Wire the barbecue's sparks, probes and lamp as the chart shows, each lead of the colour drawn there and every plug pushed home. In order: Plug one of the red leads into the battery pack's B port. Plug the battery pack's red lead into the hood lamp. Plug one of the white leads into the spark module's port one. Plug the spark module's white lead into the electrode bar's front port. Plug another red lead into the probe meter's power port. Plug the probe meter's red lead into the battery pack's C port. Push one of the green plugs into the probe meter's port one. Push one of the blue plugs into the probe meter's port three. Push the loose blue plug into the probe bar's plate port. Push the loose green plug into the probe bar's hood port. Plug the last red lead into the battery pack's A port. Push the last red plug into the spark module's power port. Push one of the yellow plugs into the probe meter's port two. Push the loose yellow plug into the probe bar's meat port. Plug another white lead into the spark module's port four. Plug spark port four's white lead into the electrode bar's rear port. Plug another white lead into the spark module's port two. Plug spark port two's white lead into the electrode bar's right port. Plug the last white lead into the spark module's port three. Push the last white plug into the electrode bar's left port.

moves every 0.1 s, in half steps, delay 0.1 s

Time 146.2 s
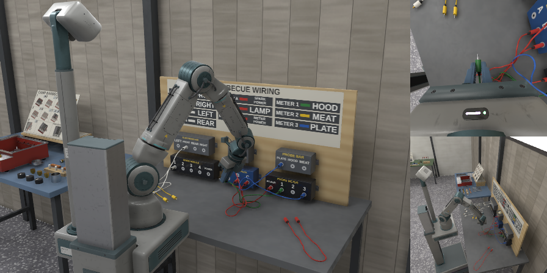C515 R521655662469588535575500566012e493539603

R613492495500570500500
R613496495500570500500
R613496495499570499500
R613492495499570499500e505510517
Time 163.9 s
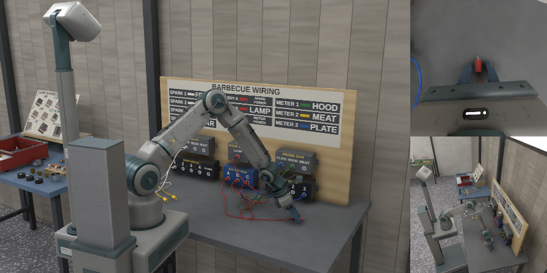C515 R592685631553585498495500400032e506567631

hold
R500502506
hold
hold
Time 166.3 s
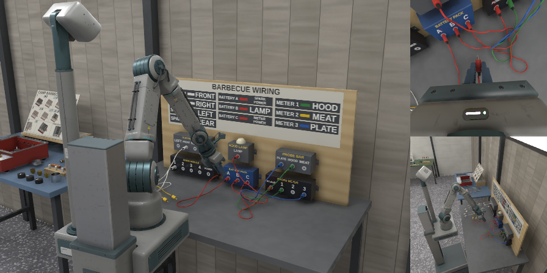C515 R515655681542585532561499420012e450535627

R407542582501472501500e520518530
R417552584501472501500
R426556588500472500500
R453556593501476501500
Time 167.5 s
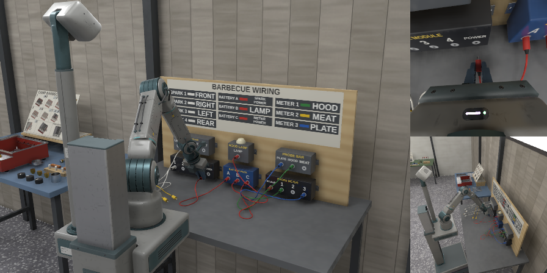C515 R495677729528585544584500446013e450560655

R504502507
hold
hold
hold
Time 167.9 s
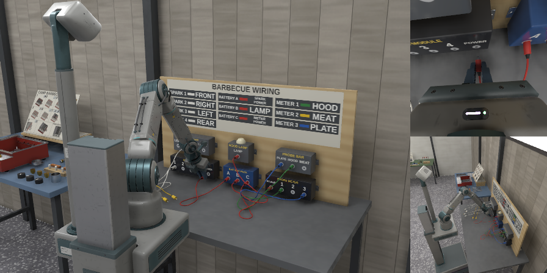C515 R496678731529585544584500446013e449561656

hold
hold
R503496506503500500500
R507492513
R511494517503498500500
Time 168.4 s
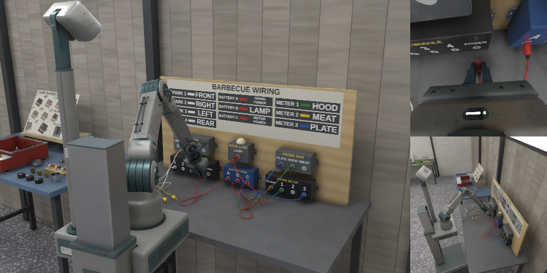C515 R497677732529584545584500446013e450561656

R511498517
R512500516
R508500514
R508500514
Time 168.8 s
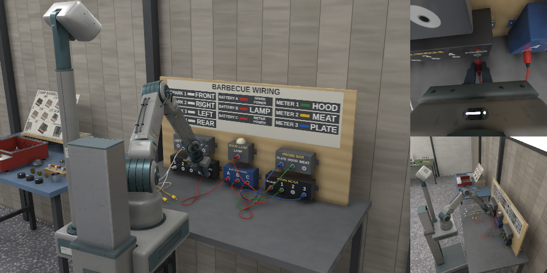C515 R499677735528584546585501447013e451562657

R512498516
R515498519
R515498522
R513500520
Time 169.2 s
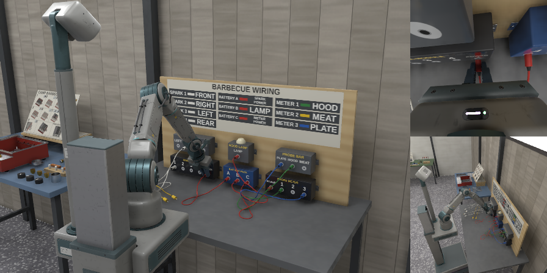C515 R500677737527585545585501447013e450565659

R508498512
R505498506
R501498501
hold
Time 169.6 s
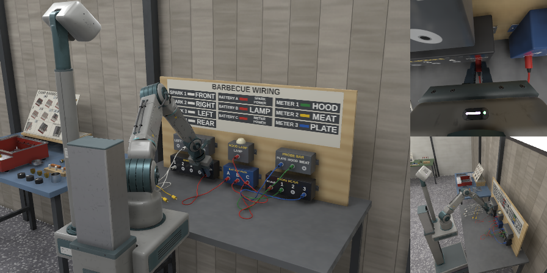C515 R500677738528585545585501447013e449565659

hold
R503498500501502499519
hold
R500500500500500500500
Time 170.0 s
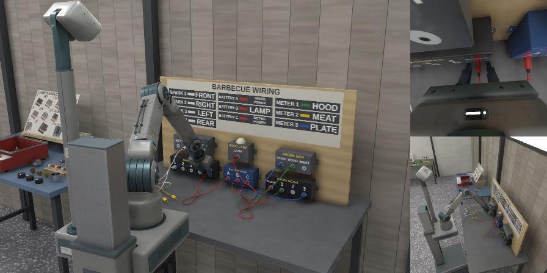C515 R501677738529584546584501447032e450565659

hold
R499498499
R493484490
R485470478500506500500
R471464464501524499500
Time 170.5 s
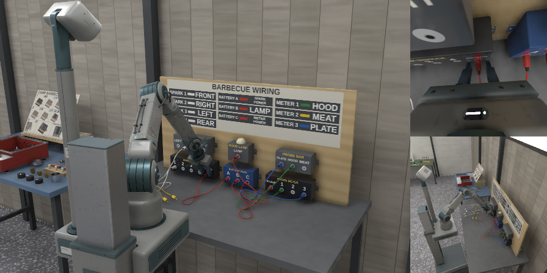C515 R500675736529584546584501446032e449564658

R459470453500542497500
R452480455502556496500
R453492456503566494500
R455496458502570493500
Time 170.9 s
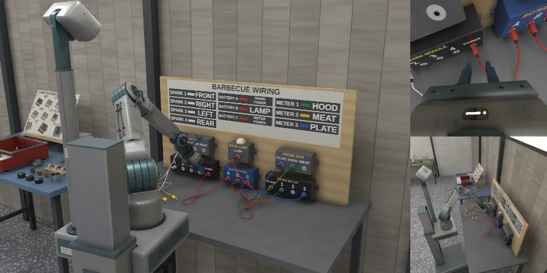C515 R491669727543583536563501422032e422565656

R453496459502570493500
R453494459500570492500
R453496459500570492500
R453498459500570492500
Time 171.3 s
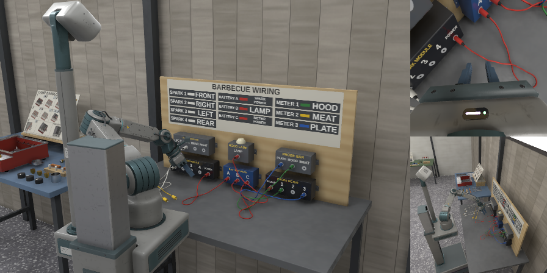C515 R480668719558581511518500402032e390591653

R452500457499570493500
R452500457496570493500
R452498457495570494500
R452498457496570496500e514534515
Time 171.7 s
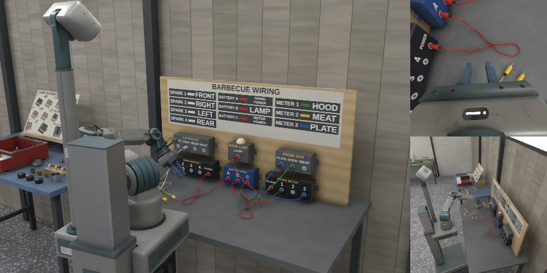C515 R469667710560577480468501405032e383606652

R452500457496570496500e521526519
R455508458493566496500e522522518
R462514456494560497500e521516516
R476524462496544498500e517520515
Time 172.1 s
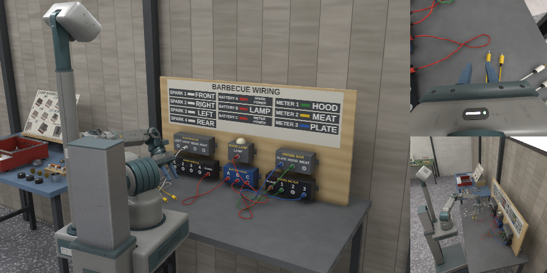C515 R460668701546575452427501431032e386612655

R491528473497526500500
R501524483
R505518487
R503510494
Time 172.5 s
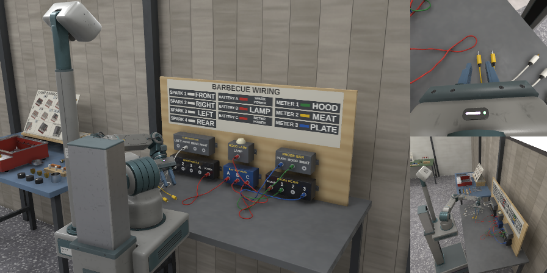C515 R458673696538574444417500444032e388615656

R503508497
hold
hold
hold
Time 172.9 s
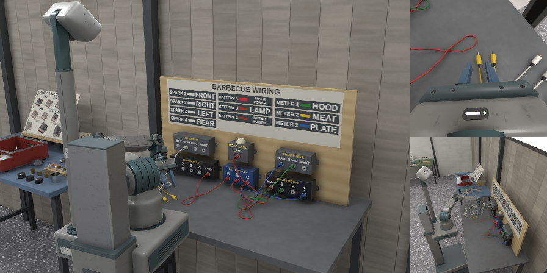C515 R458675695538574444417500444032e388616656

R506512492500500500494
R510526482500498500500
R513536476
R515538478
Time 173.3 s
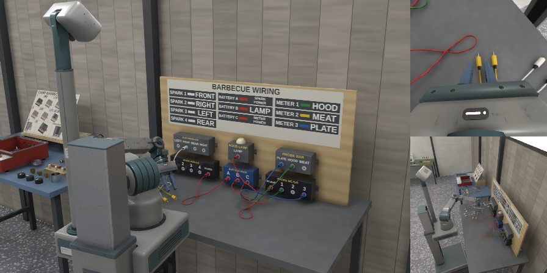C515 R460678693538574445417500444026e387617656

R512532483
R506524489
R503514494
R503506497
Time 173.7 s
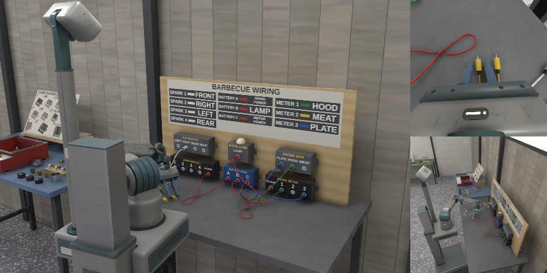C515 R462685689538574444418500443026e387620655

R503502497
hold
hold
R501502499500500500475
hold
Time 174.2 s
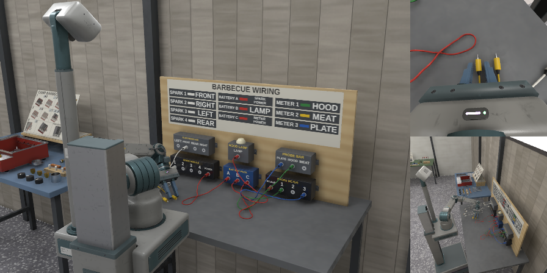C515 R462685689538574445418500443023e386621655

hold
hold
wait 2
R499484501499500501500e499498499
R497460506499498501500e496482498
